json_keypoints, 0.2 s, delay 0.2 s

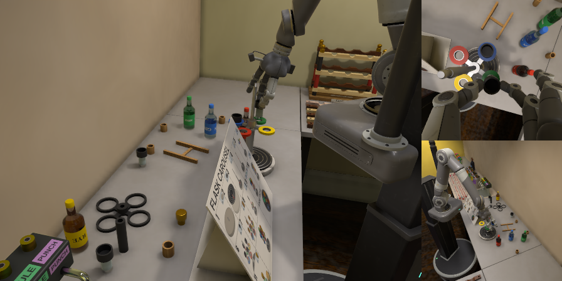R 462 131 238, 13 23 -97, 93 -38 3, 30, tips 0 -28 175, 30 96 176, 0 25 178, -30 95 177. Base. Camera -480 758 660, 80 -37 -47, -40 -91 3
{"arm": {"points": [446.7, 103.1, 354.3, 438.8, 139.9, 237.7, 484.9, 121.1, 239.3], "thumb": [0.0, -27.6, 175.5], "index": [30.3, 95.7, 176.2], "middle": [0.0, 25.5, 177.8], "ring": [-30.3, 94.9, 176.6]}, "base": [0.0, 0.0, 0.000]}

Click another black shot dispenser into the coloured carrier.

{"arm": {"points": [447.0, 103.9, 327.3, 446.0, 137.9, 210.9, 478.6, 124.6, 212.1], "thumb": [0.0, 9.1, 158.6], "index": [30.3, 95.2, 176.1], "middle": [0.0, -28.5, 145.8], "ring": [-30.3, 95.1, 176.1]}, "base": [0.1, 0.0, 0.000]}
